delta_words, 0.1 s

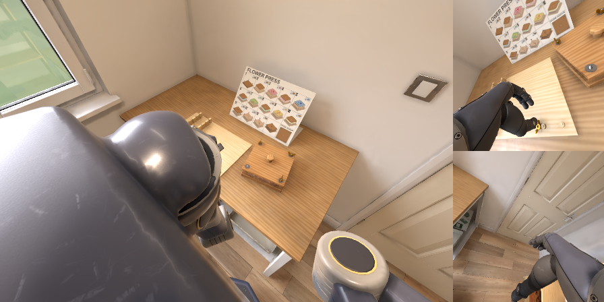R 466 453 -89, 0 100 0, 85 0 53, 96, tips 15 -12 123, 21 106 124, 4 106 125, -13 107 122, -28 104 102. L -75 680 549, -1 100 -2, -37 -3 -93, 25, tips 15 -27 125, 24 -67 126, 6 -67 126, -10 -40 66, -21 -39 59. Base. Head 58 50. Camera 1587, 0 77 64, 100 0 0

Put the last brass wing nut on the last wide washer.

R right 0 tipaway 0t500500500 L left 29 down 25 away 2 tipaway 1 ccw 4 close 1t500500500i500500500m500501500r500500500l500500500
